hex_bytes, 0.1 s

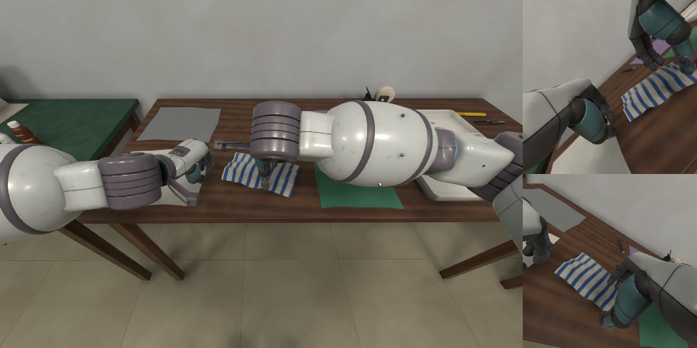R 17 424 380, -1 100 -1, 14 1 99, 65, tips 21 16 153, 30 101 154, 5 101 154. L -169 437 390, 0 95 33, -26 31 -91, 10, tips 21 -43 153, 30 -73 154, 5 -73 155. Base. Head 0 49. Camera 1323, 0 75 66, 100 0 0

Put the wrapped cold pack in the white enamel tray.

80D8447FE8048048416788007CC80080082A80080082A8007C88127C57C782280FDB98008348008007CC8008007CC800800800800800800
